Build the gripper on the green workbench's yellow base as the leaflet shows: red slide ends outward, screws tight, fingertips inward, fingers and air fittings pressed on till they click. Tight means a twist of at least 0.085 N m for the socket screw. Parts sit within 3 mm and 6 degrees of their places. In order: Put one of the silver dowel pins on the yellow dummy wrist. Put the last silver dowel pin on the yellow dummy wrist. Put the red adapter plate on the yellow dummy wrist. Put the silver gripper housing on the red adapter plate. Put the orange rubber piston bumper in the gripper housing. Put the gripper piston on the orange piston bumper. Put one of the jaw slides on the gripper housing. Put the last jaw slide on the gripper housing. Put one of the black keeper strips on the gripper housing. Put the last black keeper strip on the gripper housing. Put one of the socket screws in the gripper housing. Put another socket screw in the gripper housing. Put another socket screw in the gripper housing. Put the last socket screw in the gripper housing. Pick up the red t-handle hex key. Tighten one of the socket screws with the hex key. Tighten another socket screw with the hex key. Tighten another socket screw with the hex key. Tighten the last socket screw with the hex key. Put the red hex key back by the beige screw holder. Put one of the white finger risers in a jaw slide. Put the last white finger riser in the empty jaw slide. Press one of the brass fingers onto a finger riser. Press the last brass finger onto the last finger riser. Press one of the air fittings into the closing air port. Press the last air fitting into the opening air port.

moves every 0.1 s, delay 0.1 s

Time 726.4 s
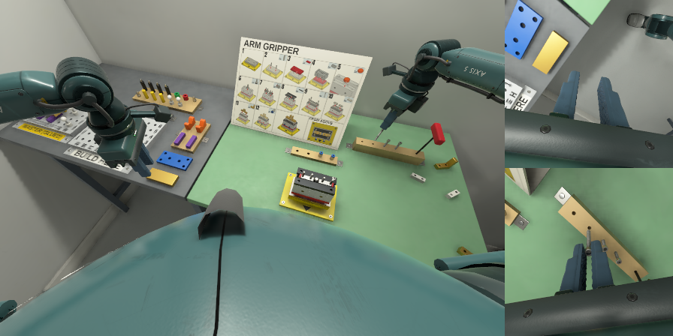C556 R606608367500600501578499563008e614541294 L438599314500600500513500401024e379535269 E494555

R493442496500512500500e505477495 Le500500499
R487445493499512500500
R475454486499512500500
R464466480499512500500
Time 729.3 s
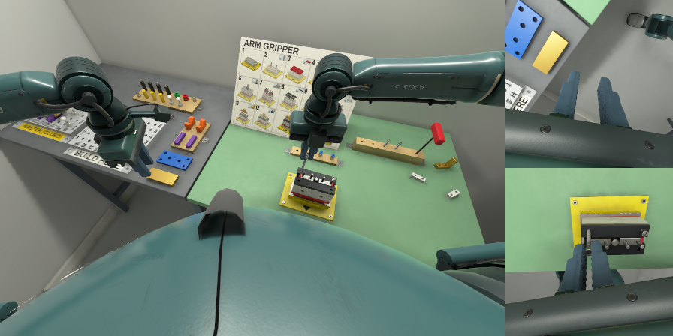C556 R536603329501600501599499490008e604536303 L438599314500600500513500401024e379535269 E494555

R500502499
hold
R500501500
hold
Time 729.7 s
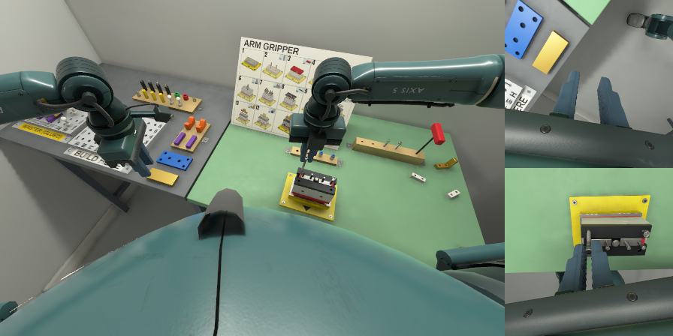C556 R536604328501600501599499490008e604536303 L438599314500600500513500401024e379535269 E494555

R500503501
R500505501
R500504500
hold
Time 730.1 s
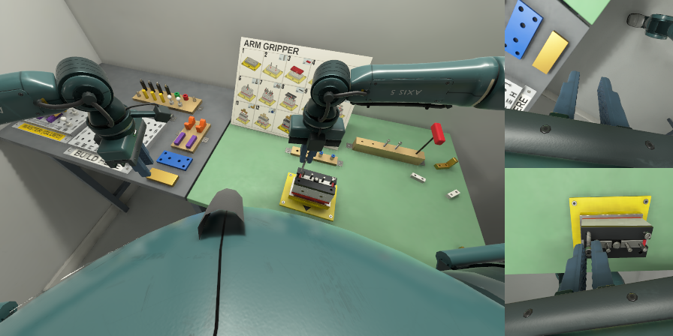C556 R536606329502600501599499489008e604537304 L438599314500600500513500401024e379535269 E494555

hold
R500508500
R500517499
R500523499
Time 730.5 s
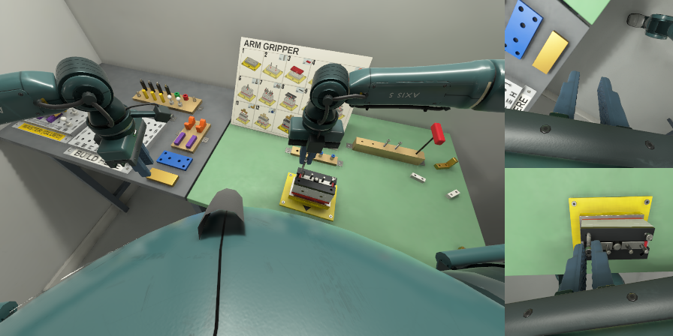C556 R536607329502600501599499489008e604538304 L438599314500600500513500401024e379535269 E494555

R500522499
R500519500
R500514500500502500500
R500507500501512500500
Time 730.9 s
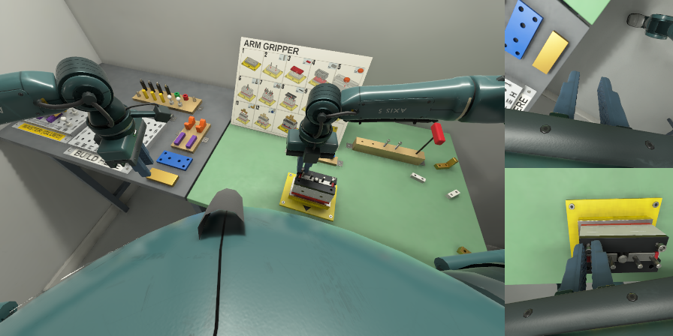C556 R536616328502600500599498489008e603542304 L438599314500600500513500401024e379535269 E494555

R500502500501522500500e500500500
R500502500500528500500
R500502500500527500500
R500502500500517500500
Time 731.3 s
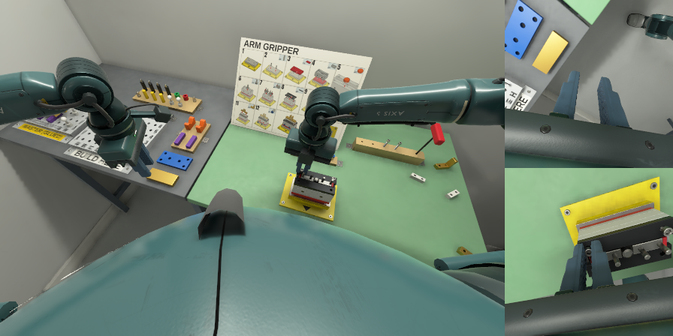C556 R536618328502600501591499459008e603543304 L438599314500600500513500401024e379535269 E494555

R500502500500507500500
hold
hold
R500501500
R500500500500500500515
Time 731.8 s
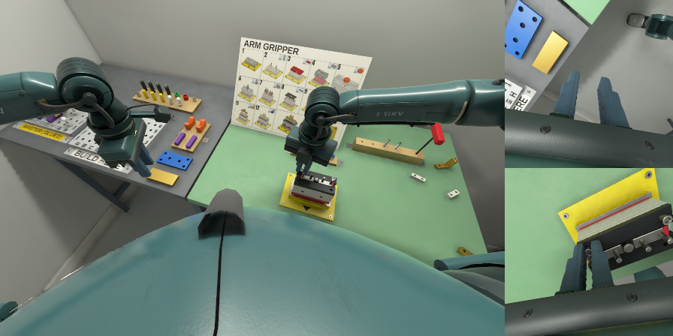C556 R536617328502600500587499450008e603543304 L438599314500600500513500401024e379535269 E494555

R500500500500500500509
hold
hold
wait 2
R500489500
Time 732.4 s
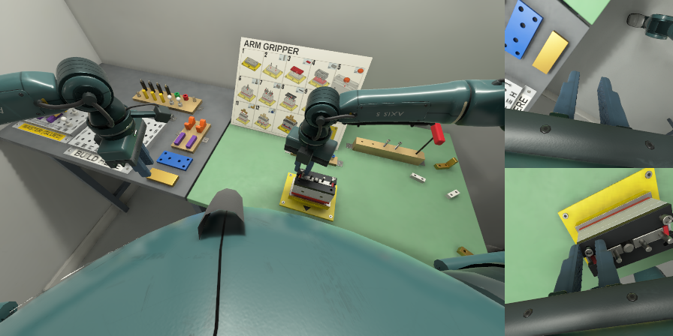C556 R536618328502600500587499450017e603543304 L438599314500600500513500401024e379535269 E494555

R504480502
R521479508500499500500
R540486515500497500500
R553492521499496501500e529491474
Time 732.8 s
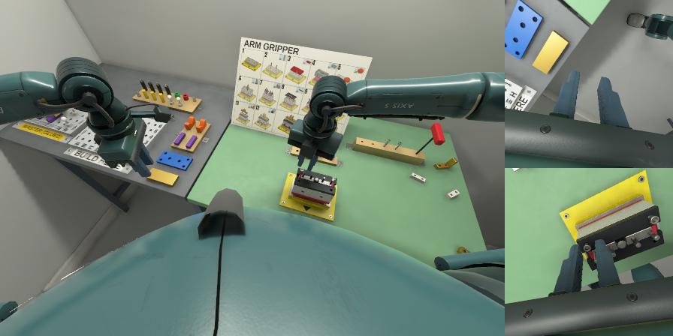C556 R539611329502600501587499451017e606541302 L438599314500600500513500401024e379535269 E494555

R558498523499495501503e527493473
R559500523500495500500
R559501522500496500500
R559501522500496500500
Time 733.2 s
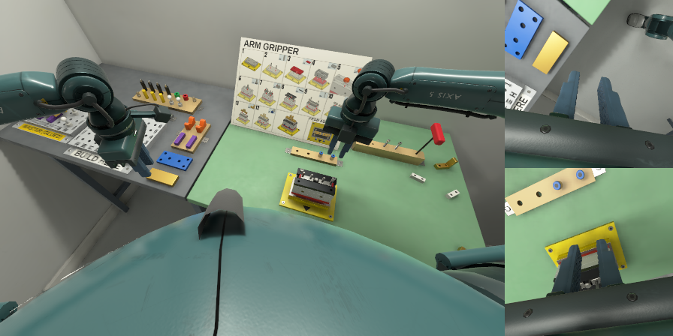C556 R562609339501600500590500456020e617538291 L438599314500600500513500401024e379535269 E494555

R558503522500495500503
R558507522500495500500
R558511523500496500500
R556516522501496500500
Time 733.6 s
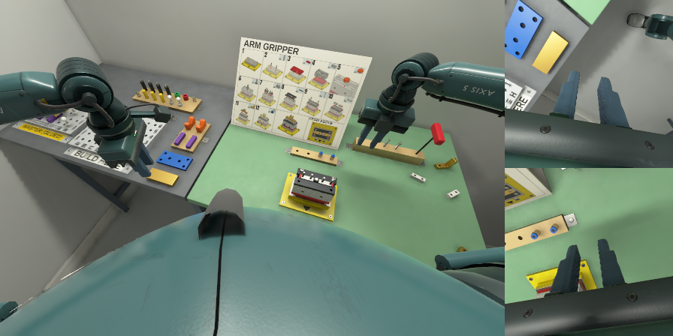C556 R587611348500600500593500462023e622539285 L438599314500600500513500401024e379535269 E494555

R552519521501495500500e496504506
R544518517
R534514514500497499500
R518508507
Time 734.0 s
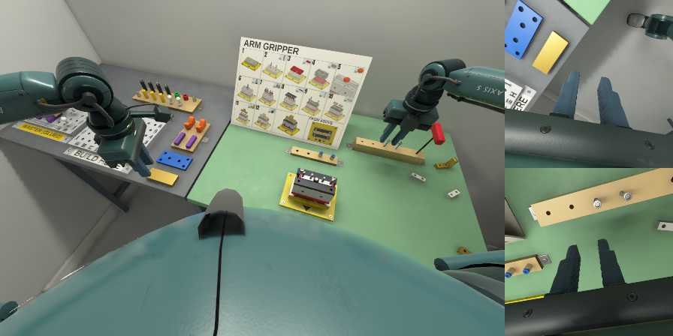C556 R609617357499600500594501467023e621541286 L438599314500600500513500401024e379535269 E494555

R506503503
R500500501501500500500
R499500500
hold
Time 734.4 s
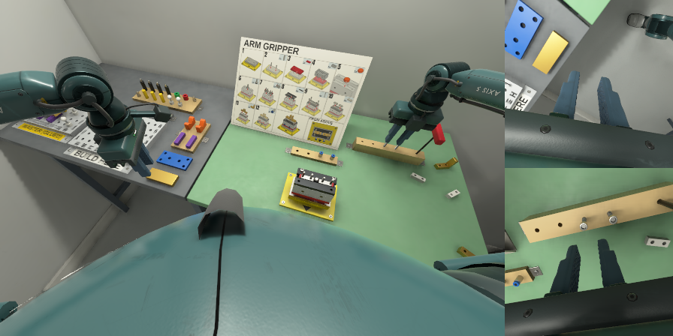C556 R614620359500600500595500469023e620542288 L438599314500600500513500401024e379535269 E494555

R500501501
R503505510
R505510517
R504513515
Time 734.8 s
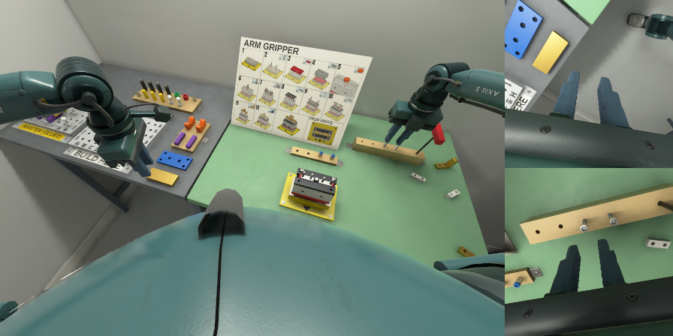C556 R614620359500600500595500469023e619542289 L438599314500600500513500401024e379535269 E494555

R502513508
R501508502
hold
hold
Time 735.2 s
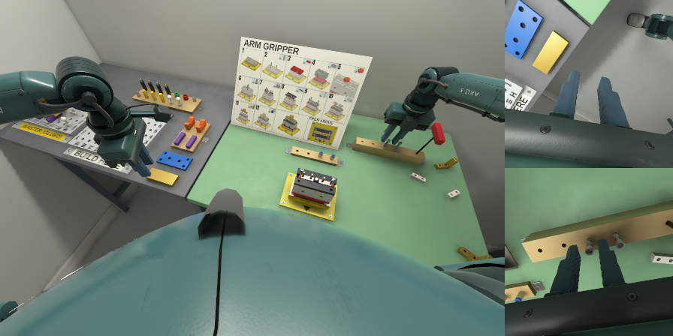C556 R615625364500600500595500469023e614546294 L438599314500600500513500401024e379535269 E494555

R500500500500500500477
hold
hold
hold
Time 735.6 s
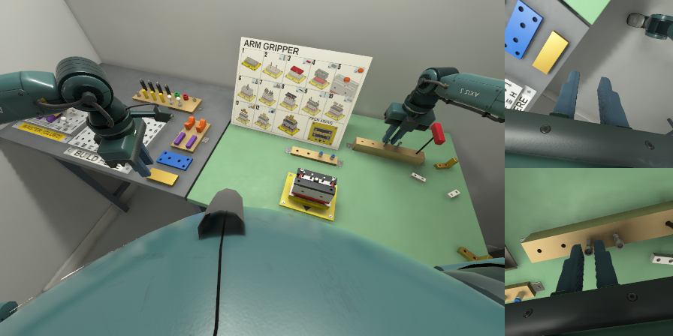C556 R615625364500600500595500469014e614546294 L438599314500600500513500401024e379535269 E494555

hold
hold
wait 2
R500489500
R500476500
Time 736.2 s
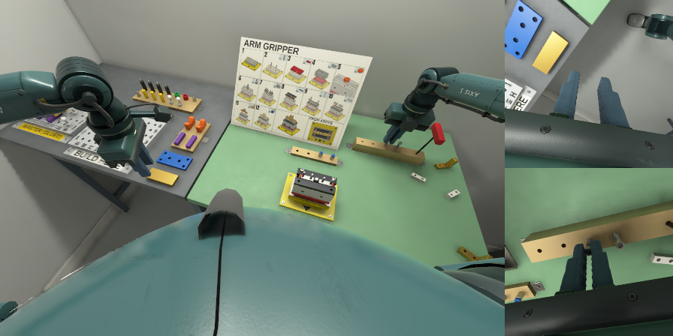C556 R615625364500600500595500469008e614546294 L438599314500600500513500401024e379535269 E494555

R499458500500499500500
R498446499
R498438499500498500500
R497437498500498500500
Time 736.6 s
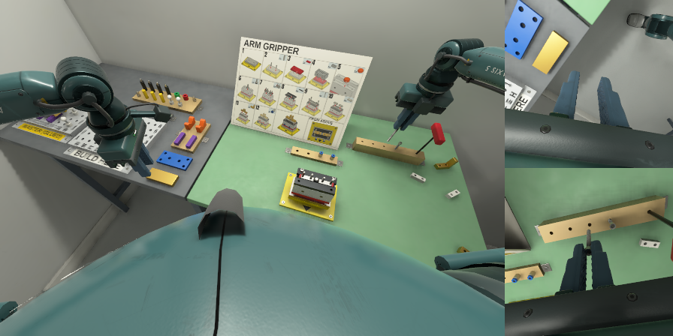C556 R615606364500600501595500470008e618539291 L438599314500600500513500401024e379535269 E494555

R496437498499498500500
R493438497499498500500
R484443492499497500500e501479496
R473450486500497500500
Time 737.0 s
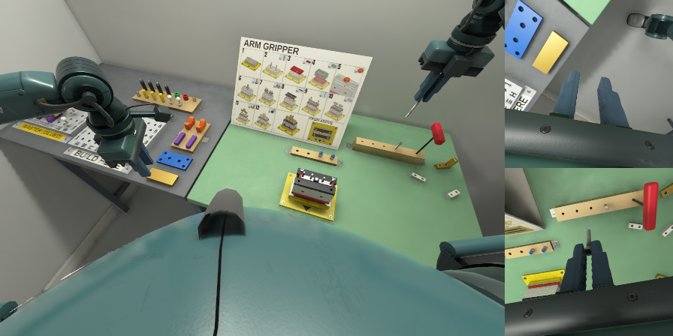C556 R613583363500600501596501473008e619531288 L438599314500600500513500401024e379535269 E494555

R460466479500497500500
R450482473
R445494471499498500500
R444499470499497501500
